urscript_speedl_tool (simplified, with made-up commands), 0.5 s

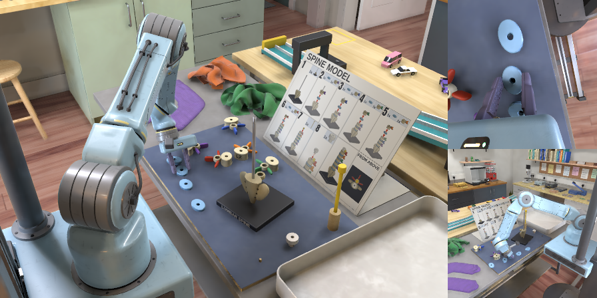R -158 843 1091, 21 86 -47, -91 1 -41, 33. Base. Camera 871, -1 58 82, 100 2 0

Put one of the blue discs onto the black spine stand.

speedl(in_tool([0.131, -0.015, -0.094, 0.05, 0.00, -0.08]), a=5)
rq_move(255)
set_base([0.000, 0.000, 0.000])
